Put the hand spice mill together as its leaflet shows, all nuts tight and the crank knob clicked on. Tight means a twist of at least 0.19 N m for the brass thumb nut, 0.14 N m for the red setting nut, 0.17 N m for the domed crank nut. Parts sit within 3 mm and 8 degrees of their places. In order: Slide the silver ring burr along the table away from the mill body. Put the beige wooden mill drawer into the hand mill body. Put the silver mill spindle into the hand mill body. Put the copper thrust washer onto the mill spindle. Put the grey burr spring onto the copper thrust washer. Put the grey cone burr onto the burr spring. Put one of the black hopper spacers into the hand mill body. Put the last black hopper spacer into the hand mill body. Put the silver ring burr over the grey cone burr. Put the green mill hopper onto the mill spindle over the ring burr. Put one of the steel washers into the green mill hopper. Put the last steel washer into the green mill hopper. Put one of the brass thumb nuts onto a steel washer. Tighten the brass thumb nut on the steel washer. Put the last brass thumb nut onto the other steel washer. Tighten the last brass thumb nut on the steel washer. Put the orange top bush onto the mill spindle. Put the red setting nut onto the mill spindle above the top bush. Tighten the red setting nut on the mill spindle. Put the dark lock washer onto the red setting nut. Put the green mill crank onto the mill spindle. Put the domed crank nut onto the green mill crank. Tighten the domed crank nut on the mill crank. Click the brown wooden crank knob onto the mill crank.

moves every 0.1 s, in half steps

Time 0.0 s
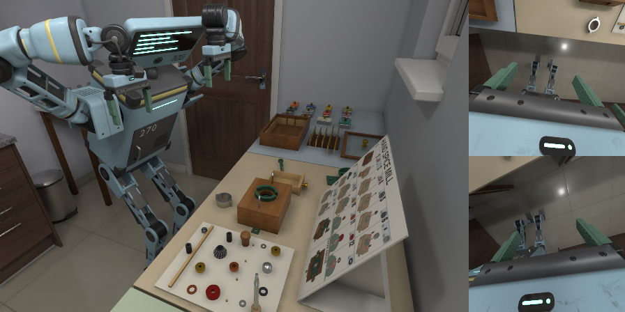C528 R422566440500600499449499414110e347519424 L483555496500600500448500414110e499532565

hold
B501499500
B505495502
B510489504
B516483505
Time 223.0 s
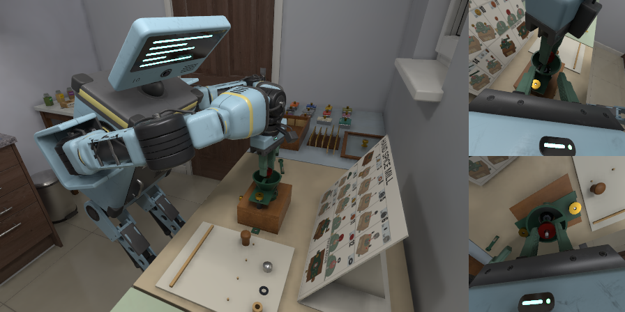C528 R521605420501600500430501429033e464554369 L523599437486550415401500516044e521575561

R500510500502620501500e498484506
R500510500499620502500e497482507
R500510500499620502500e497484507
R498510499500612500500e496484505
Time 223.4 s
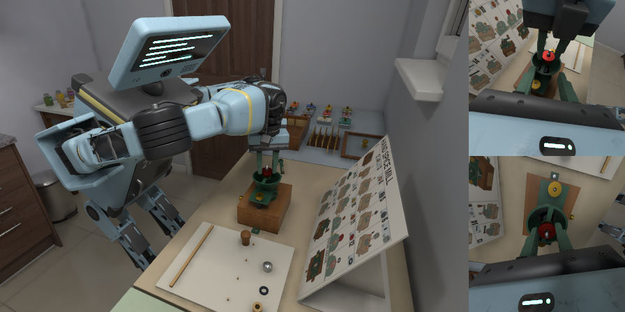C528 R521605420501600499400501508033e464549370 L523599437486550415401500516044e521575561

R498506499500572500500e497490503
R501502498500528500510
R500500500502506501507
R500500500
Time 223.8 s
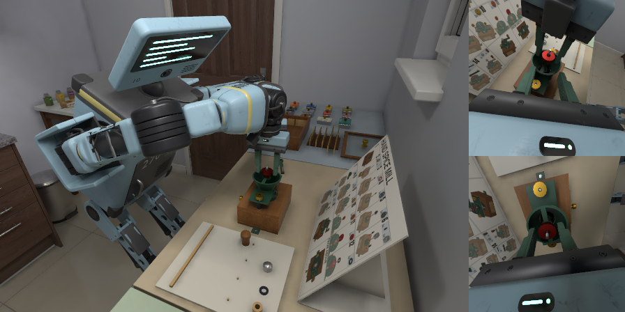C528 R521605420501600500408501539040e463548370 L523599437486550415401500516044e521575561

R500500500500500500500
R500500500
hold
hold
R500502500500452500500
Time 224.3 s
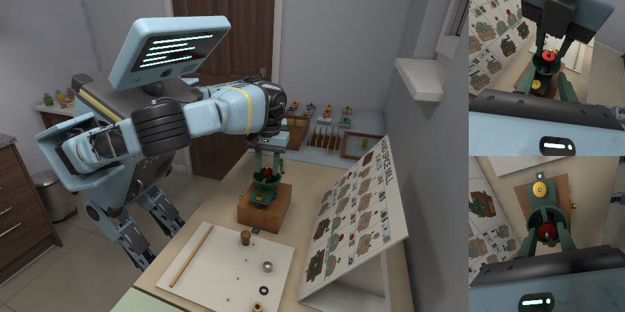C528 R521605420501600500406501535040e463548370 L523599437486550415401500516044e521575561

R502504501500406500500e505516497
R500506500499388502500
R500502500500384500500
R500500500500384500500e504516495
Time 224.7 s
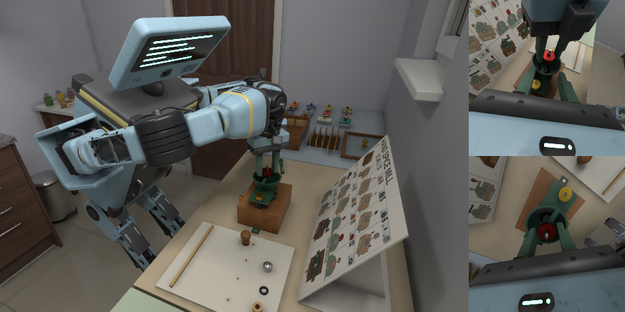C528 R521606420501600500411500455040e464552369 L523599437486550415401500516044e521575561

R500500500500384500500
R500500500500386500500
R500502500500386500500e506514499
R500500500500384500500
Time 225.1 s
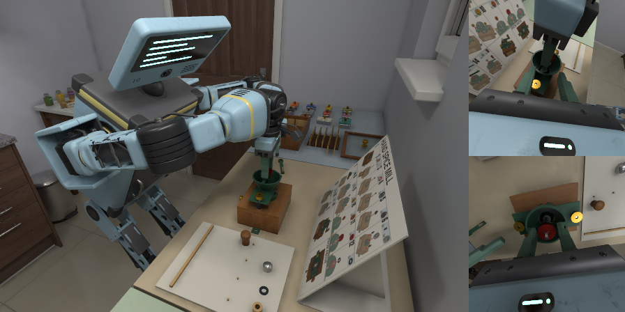C528 R521606420501600500474500403040e465556368 L523599437486550415401500516044e521575561

R500498500500384500500
R500500500500386500500
R500502500498386499500e504510501
R500500500498386499500
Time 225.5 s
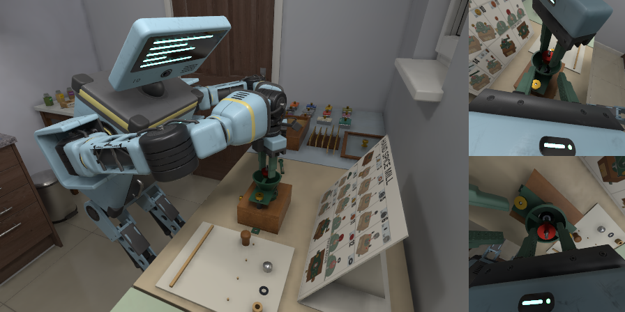C528 R521606420501600500555499417040e466559368 L523599437486550415401500516044e521575561

R500500500500384500500
R500500500499386502500e503512500
R500500500499386502500
R500500503500384500500e503506503
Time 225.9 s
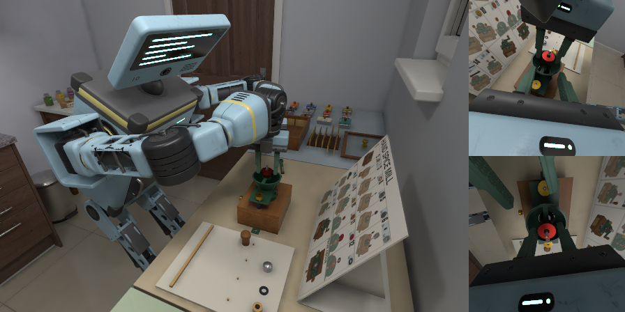C528 R521606420500600500599500486040e466561368 L523599437486550415401500516044e521574561

R500504500500384500500
R501498498500386500500
R500498500500384500500e500510497
R499502502500384500500
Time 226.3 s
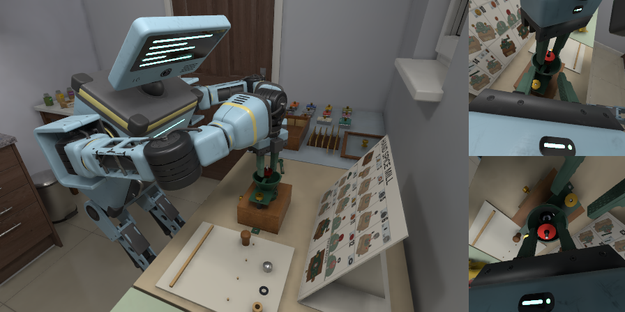C528 R521606420500600500576500565040e467564368 L523599437486550415401500516044e521575561

R500500500500386500500e501506498
R500500500500386500500
R500500500500386500500
R500500500500384500500e502502501
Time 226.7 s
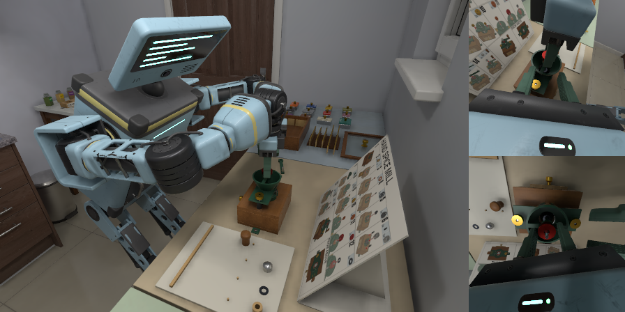C528 R521606420500600500502500600040e467566368 L523599437486550415401500516044e521575561

R500500500500392500483
R500500500500434500500
R500502500500474500500
hold
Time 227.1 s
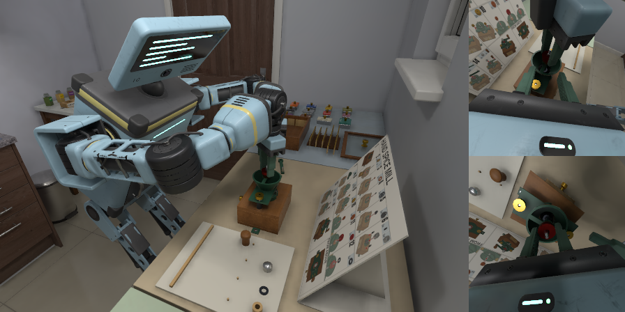C528 R521606420500600500462500592032e468566368 L523599437486550415401500516044e521575561

hold
R500506500
R500510500500508500500
R500512500500548500500
R501510498500590500500e498496496
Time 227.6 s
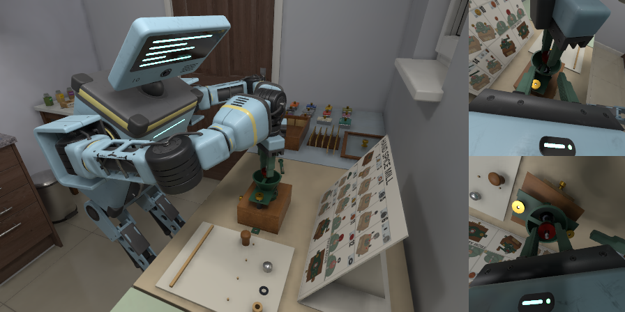C528 R521606420501600500475500597031e468567368 L523599437486550415401500516044e521575561

R501508498500610500500e497492497
R501508498500616500500e500494497
R501510498500616500500e498496499
R500510500500618500500e498496499
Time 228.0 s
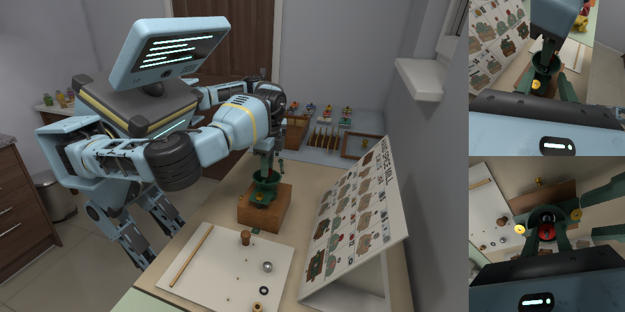C528 R521606420501600500554500584031e467565368 L523599437486550415401500516044e521575561

R500510500500616500500e498498499
R501510498500616500500e498498499
R501510498502616501500e497496497
R500510500502618501500e497494497
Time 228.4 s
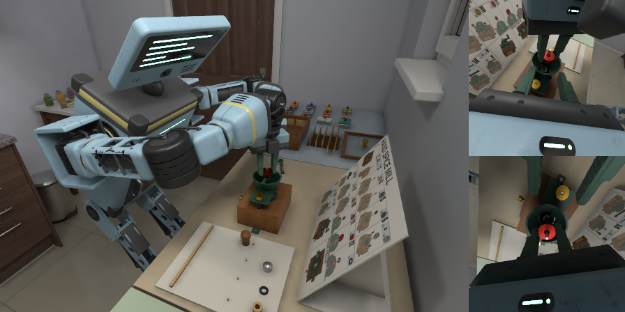C528 R521606420501600500599499516031e467563368 L523599437486550415401500516044e521575561

R500510500500616500500e497490500
R500510500500616500500
R500510500502618501500
R501510498502616501500
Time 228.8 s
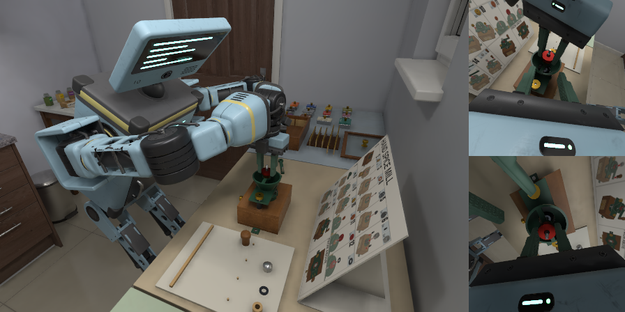C528 R521606420501600499577499436031e466561368 L523599437486550415401500516044e521576561

R501510498502616501500e497486500
R500510500500616500500
R500510500500616500500
R500510500500616500500
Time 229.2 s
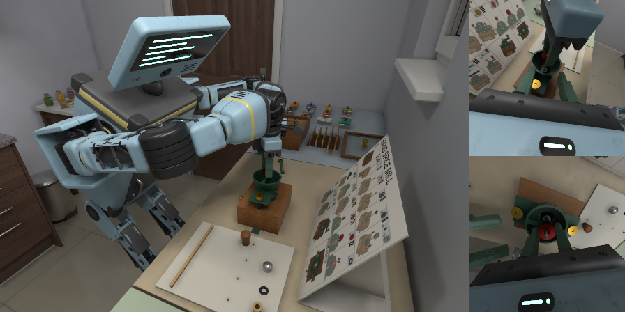C528 R521606420501600499503499400031e466558368 L523599437486550415401500516044e521575561

R500510500500616500500e497486503
R500510500500616500500e494484501
R501510498500618500500e496486502
R501510498500618500500e496488502
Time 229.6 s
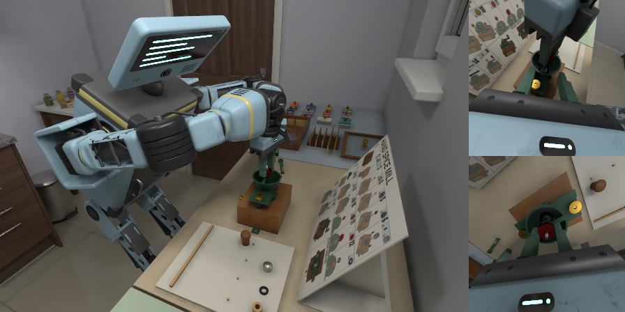C528 R521606420501600499427500432031e465555369 L523599437486550415401500516044e521575561

R501510498500616500500e496488502
R501510498500616500500e497488503
R501510498500616500500e495482503
R501508498500608500500
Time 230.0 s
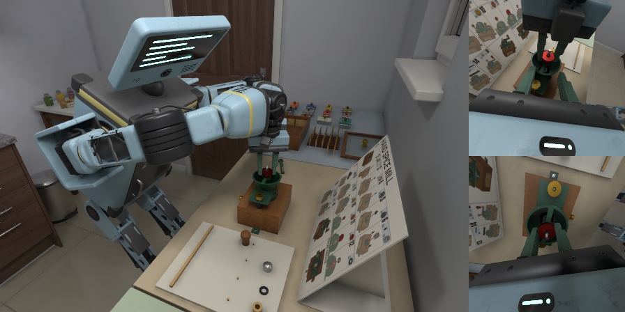C528 R521606420500600500400500509031e464551370 L523599437486550415401500516044e521575561

R500504500500568500500
R500500500498528499510
hold
R500500500500500500500
